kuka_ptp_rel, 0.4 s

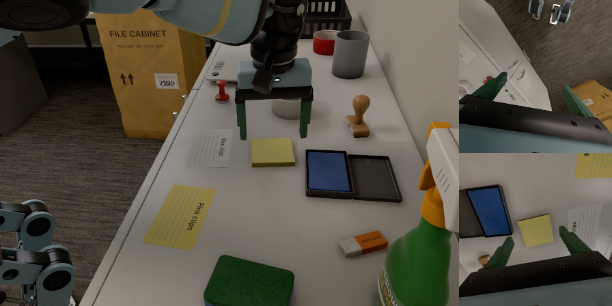R joints -12 126 23 82 120 -69 -45, 538 -503 59, 1 0 -100, -79 62 -1, 92. L joints 154 6 -87 84 121 -99 82, 431 -38 265, 0 0 -100, 0 100 0, 110. Torso joints 322. Camera 185 -893 400, 45 67 -59, 81 -59 -6

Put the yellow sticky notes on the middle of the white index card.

R: PTP_REL {A1 -2.62, A2 0.63, A3 0.64, A4 -0.07, A5 -0.10, A6 2.07, A7 0.20}
